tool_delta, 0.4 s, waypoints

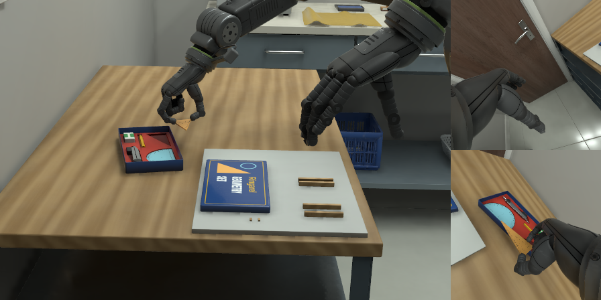R -77 443 1412, 10 99 -6, -93 7 -36, 17, tips 14 18 90, 14 59 92, 6 37 56, -8 35 50, -18 34 46. L 143 250 779, 0 100 0, 99 0 12, 81, tips 13 10 103, 18 -89 104, 3 -90 105, -11 -90 102, -24 -88 86. Base. Camera 486, 1 33 94, 100 -2 0

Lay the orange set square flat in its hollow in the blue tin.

R463548498509488475485t499503499i501494498m500500499r500500498l500500499 L500500500 B500500500
